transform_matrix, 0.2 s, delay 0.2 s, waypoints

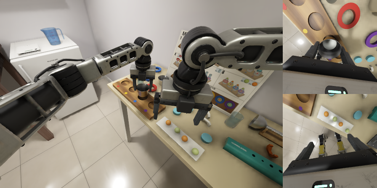R 344 -52 158, 0 0 -100, 0 -100 0, 110. L 564 86 78, 0 0 -100, 8 -100 0, 67. Base. Head 10 42. Camera 122 15 441, 73 13 -67, 17 -98 0
right matrix: 1.000 -0.001 0.000 0.344 -0.001 -1.000 0.001 -0.052 0.000 -0.001 -1.000 0.158; gripper: 0.110
left matrix: 0.997 0.075 -0.002 0.564 0.075 -0.997 -0.002 0.086 -0.003 0.002 -1.000 0.078; gripper: 0.067
base: 0.000 0.000 0.000
head: 0.176 0.733

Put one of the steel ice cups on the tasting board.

right matrix: 1.000 -0.001 -0.001 0.344 -0.001 -1.000 0.001 -0.052 -0.001 -0.001 -1.000 0.159
left matrix: 0.997 0.075 0.000 0.564 0.075 -0.997 -0.003 0.085 -0.001 0.003 -1.000 0.053; gripper: 0.059
